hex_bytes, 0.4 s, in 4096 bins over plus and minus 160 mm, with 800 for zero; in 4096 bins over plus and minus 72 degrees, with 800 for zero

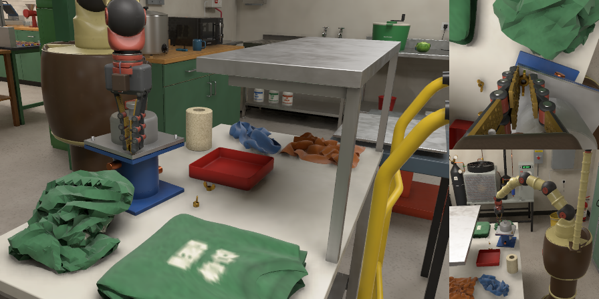R -208 300 900, 0 100 0, -97 0 25, 13. Camera 483, 1 33 94, 100 -3 0

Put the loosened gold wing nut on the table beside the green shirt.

8147FB7BA8068015ABFF2
